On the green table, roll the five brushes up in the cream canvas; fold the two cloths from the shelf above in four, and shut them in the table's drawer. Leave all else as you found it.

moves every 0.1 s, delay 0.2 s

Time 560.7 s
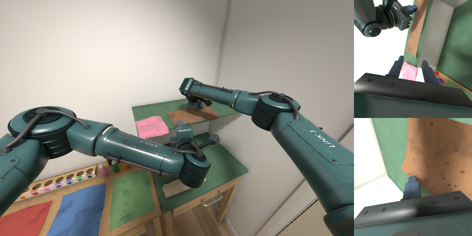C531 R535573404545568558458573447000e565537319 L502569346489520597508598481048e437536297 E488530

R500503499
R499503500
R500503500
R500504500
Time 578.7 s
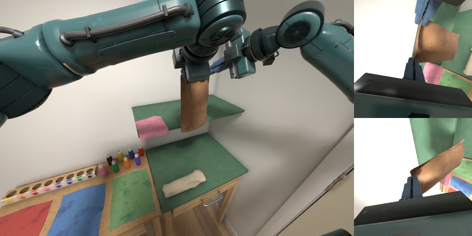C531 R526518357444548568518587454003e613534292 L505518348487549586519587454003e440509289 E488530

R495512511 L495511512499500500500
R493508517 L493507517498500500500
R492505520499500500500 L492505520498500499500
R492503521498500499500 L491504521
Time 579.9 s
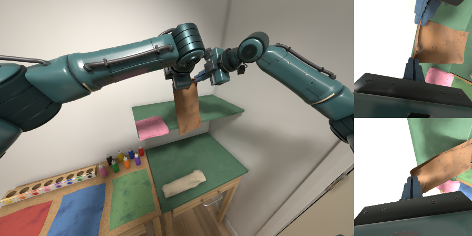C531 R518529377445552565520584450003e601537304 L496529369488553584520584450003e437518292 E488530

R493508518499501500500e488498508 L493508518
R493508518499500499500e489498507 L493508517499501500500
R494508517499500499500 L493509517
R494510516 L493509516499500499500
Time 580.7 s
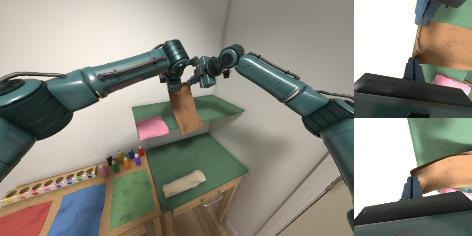C531 R512537392446555564521582447003e592538310 L491537383489555582521582447003e438524294 E488530

R494511515 L494511515499500500500
R494510514499500499500 L495511515
R495510513 L494510514499500499500
R495510513 L495509512
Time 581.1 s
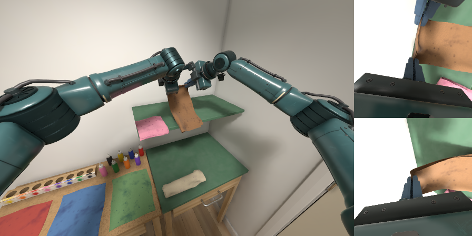C531 R510541397446555563521582447003e588539312 L488541388489557582521582446003e440526295 E488530

R496508510 L496507509
R497504506499501500500 L498505506
R499501503 L499502503
hold
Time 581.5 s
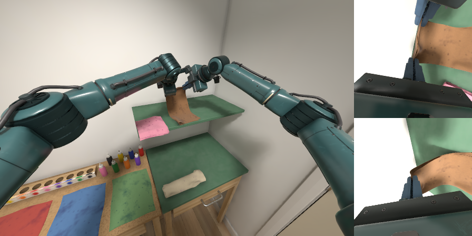C531 R508545403446556563522581446003e583540315 L486545394489557581522581446003e442529295 E488530

R501500500
L500500500
hold
hold
R500501498 L500501498
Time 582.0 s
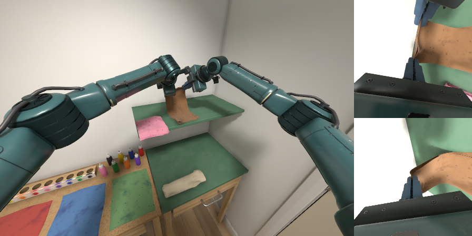C531 R508545403447557563522581445003e583540315 L486545394489557581522581446003e442529296 E488530

R501502497501500500500 L501502496
R503503494 L503503494501500501500
R504505492502499501500 L504504491
R504506490 L505506489501500501500
R505506490502500501500 L505506489502500500500
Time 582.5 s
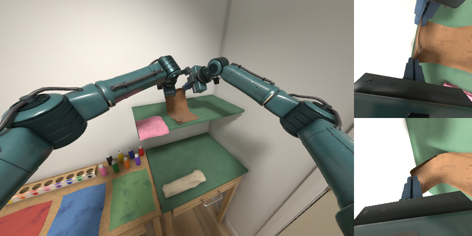C531 R508546402447556564522582446003e586541314 L487546392489556582521582447003e440529296 E488530

R505505489502500501500 L505506488502500501500e492499499
R505507488502499501500e516503491 L505507487502500501500e492499499
R506509486503499501500 L507508485503499501500e495500500
R508510485503499502500 L508510484503499502500
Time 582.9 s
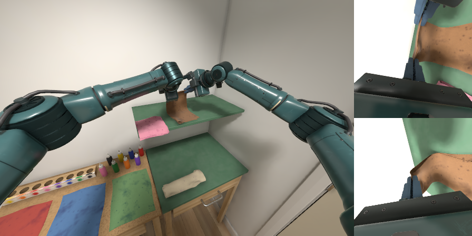C531 R510548397445553565520584449003e592543310 L489548387488554584520584449003e437529295 E488530

R508512484503499502500 L509511483503499502500
R508512485504499502500 L508512484503499502500
R507512486504499502500 L507512485503499502500
R506512488503499502500 L507511487503499502500
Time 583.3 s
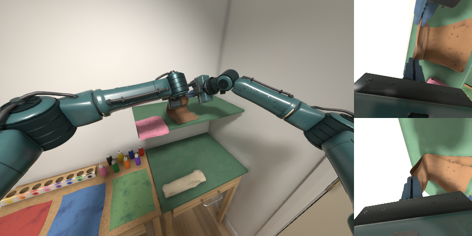C531 R514553391443548567519587454003e600547305 L492553381486549586519586453003e435531296 E488530

R506511489503499502500 L506511488503499502500
R505512489503499502500 L506511488503499502500
R505513490503499501500 L506511489504499502500
R505512490504499501500 L506512489504499502500
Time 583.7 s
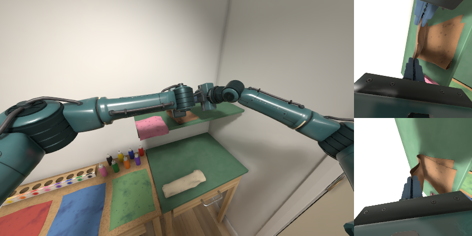C531 R516557386441543568517589458003e605549301 L495557376484545588517589457003e436532296 E488530

R505512491504500502500 L505512490503500502500
R504513491504500502500 L504512491503500502500
R504513492503499502500 L504512492503499502500
R504513493503499502500 L504512492504499501500
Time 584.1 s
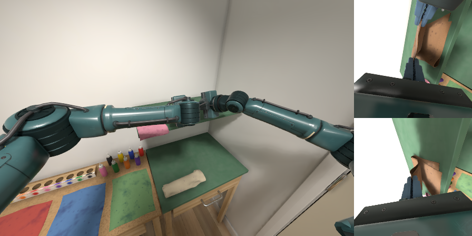C531 R518563381440538570515592463003e610553296 L497562370482540590515592463003e437535296 E488530

R505513494503499501500 L504511493504499501500
R503512494503499501500 L504510493503499502500
R503509495503500501500 L502508495
R502506497502500501500 L501505497501500501500
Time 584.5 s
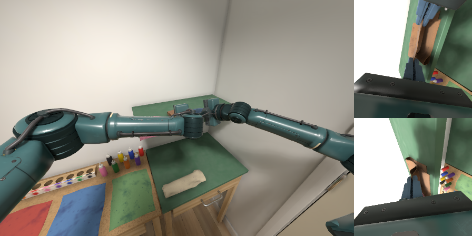C531 R520569378438533571514594468003e613556292 L499567367480534592513594468003e439538297 E488530

L500503499501500500500
hold
R500500500 L500500500
hold
